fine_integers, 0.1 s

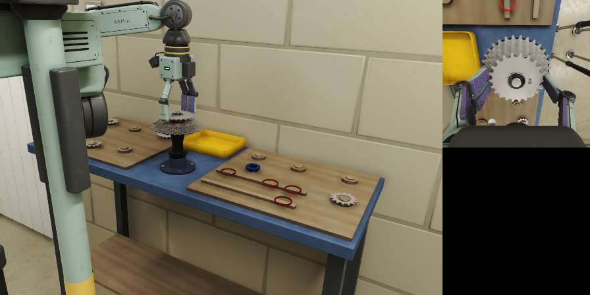R 566 11 162, 0 0 -100, -100 -1 0, 91. Base. Camera -208 -580 424, 81 47 -35, 51 -86 3
56595,1074,16155,22310,-22110,-24,9121,0,0,0

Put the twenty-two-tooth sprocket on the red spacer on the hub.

56581,1075,14781,22304,-22108,-36,10139,2,1,0
